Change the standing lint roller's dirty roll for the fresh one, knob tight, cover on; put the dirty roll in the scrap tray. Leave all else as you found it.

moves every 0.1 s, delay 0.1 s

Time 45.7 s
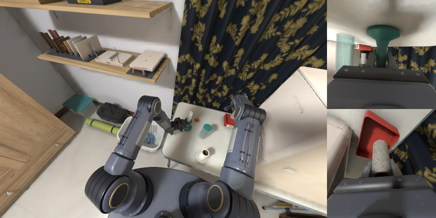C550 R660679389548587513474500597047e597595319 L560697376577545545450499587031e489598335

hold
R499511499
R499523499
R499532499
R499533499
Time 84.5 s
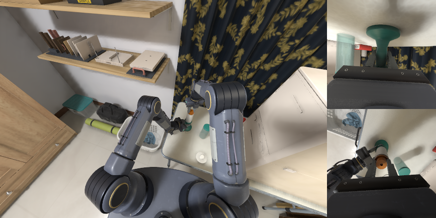C550 R557658375500600500599500517030e551558308 L560697376578545544451500587031e489598336

hold
hold
hold
hold
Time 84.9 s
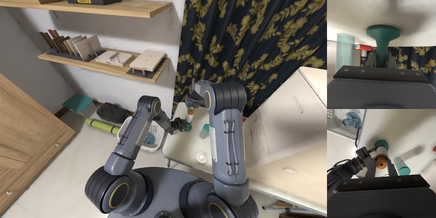C550 R557658375500600500599500516038e551558308 L560697377578545544451500587031e489598336

hold
R500497500500500500530
R500488499500498500500
R501479498500494500500
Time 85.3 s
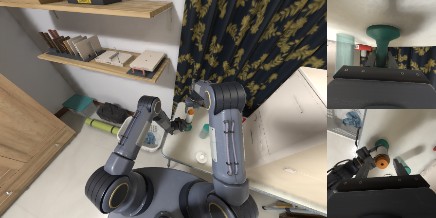C550 R556657375500600499599500516075e551558308 L560697376577545544450500587031e490598335

R509481492500481500500
R519490486500468500500
R528506479500464500500
R533517475500463500500
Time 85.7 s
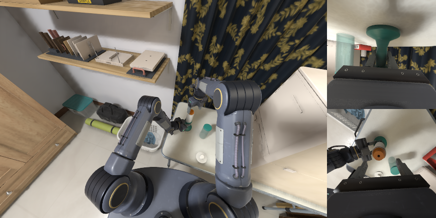C550 R562652371500600500588500547084e555554304 L560697377577545545450500587031e490598335

R535523474500464500500
R536524474500464500500
R534522475500466500500
R532521476500467500500
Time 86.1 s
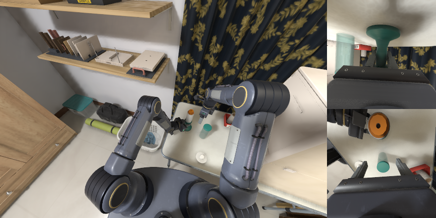C550 R577661361500600500553500585084e568552301 L560697377577545545450500587031e489598335

R527518479500472500500
R519513485500480500500
R508506492500490500500
hold
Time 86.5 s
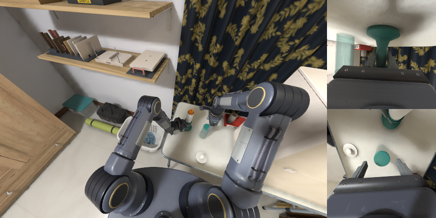C550 R587668353500600500520500598084e578553299 L560697377577545545450500587031e489598336

R500499499
hold
R500499500500500500500
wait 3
R499508500
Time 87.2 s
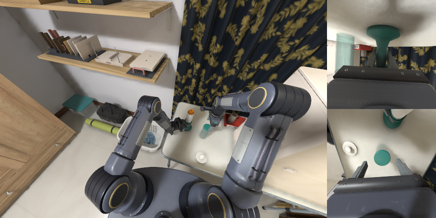C550 R587668353500600500518500598084e579553299 L560697377577545545450500587031e489598335

R500518500
R501525501
R501527501
R500524500
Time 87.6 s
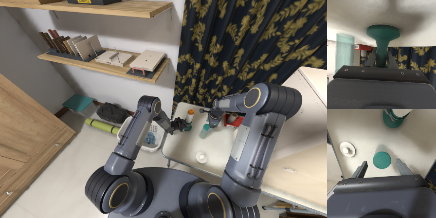C550 R587675353500600500518500598084e579556303 L560697377577545545450500587031e489598335

R499519499
R499510500
hold
hold
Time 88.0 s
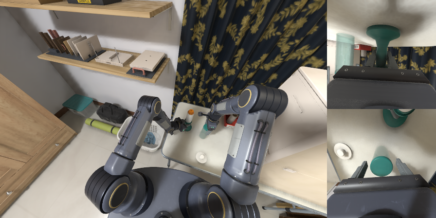C550 R587683354500600500518500598084e580561308 L560697377577545545450500587031e489598335

R500499499500500500470
hold
hold
R499499499
hold
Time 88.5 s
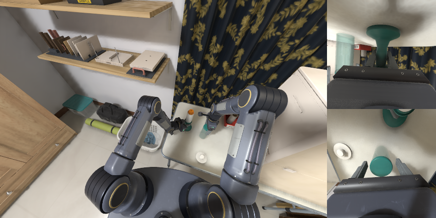C550 R587683354500600500518500598076e580561308 L560697377577545545450500587031e490598335

hold
hold
hold
R500497499500500500494
R500486499
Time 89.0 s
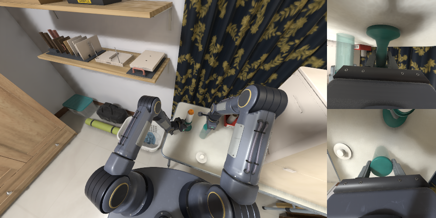C550 R587683354500600500518500598058e580561308 L560697377577545545450500587031e490598335

R500472499
R499456500
R499448500
R497444501
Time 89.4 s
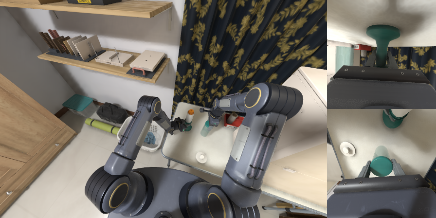C550 R587670354500600500518500598058e579555302 L560697377577545545450500587031e490598336

R494444503
R489447507
R483448511
R477452515
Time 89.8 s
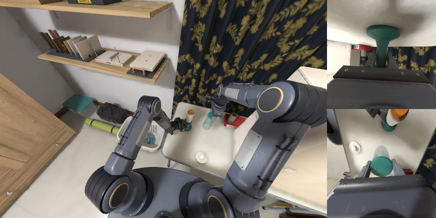C550 R584647356500600500518500598058e577546291 L560697377577545545450500587031e489598336

R473454518
R470458520
R468458521
R469459520
